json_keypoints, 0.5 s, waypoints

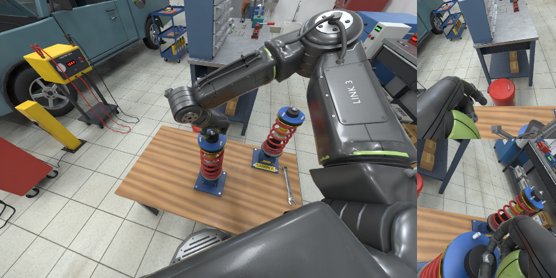R 417 -157 1029, 0 0 -100, 39 -92 0, 6, tips 17 32 106, 18 62 109, 7 45 63, -10 43 56, -22 42 51. L 405 -35 1403, -8 -36 -93, -98 20 0, 44, tips 15 -6 124, 15 -87 126, 6 -43 74, -10 -40 66, -22 -39 60. Base. Camera 95 -27 1424, 60 -22 -77, -34 -94 0
{"right": {"points": [416.3, -157.4, 1149.3, 411.8, -145.4, 1029.3, 422.0, -169.5, 1029.4], "thumb": [17.0, 32.4, 105.5], "index": [17.7, 62.5, 108.6], "middle": [6.7, 44.7, 62.8], "ring": [-10.3, 43.5, 56.2], "little": [-21.9, 41.5, 50.6]}, "left": {"points": [414.2, 8.1, 1514.0, 373.2, -28.9, 1402.7, 436.2, -42.0, 1402.5], "thumb": [15.1, -6.0, 124.5], "index": [14.8, -87.3, 125.5], "middle": [6.2, -43.3, 73.9], "ring": [-10.1, -40.4, 65.8], "little": [-21.6, -39.0, 59.5]}, "base": [0.0, 0.0, 0.000]}

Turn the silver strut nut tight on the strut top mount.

{"right": {"points": [417.0, -155.4, 1148.9, 410.6, -140.2, 1028.8, 423.8, -171.2, 1028.9], "thumb": [15.9, 27.3, 105.4], "index": [16.7, 67.8, 108.6], "middle": [6.7, 44.2, 65.8], "ring": [-10.3, 42.0, 58.2], "little": [-21.9, 41.0, 52.6]}, "left": {"points": [414.7, 9.1, 1513.9, 373.6, -27.9, 1402.6, 436.9, -41.0, 1402.4], "thumb": [14.4, -5.9, 124.5], "middle": [6.2, -43.0, 73.8], "ring": [-10.1, -40.3, 64.9], "little": [-21.4, -38.9, 59.6]}, "base": [0.1, -0.1, 0.000]}
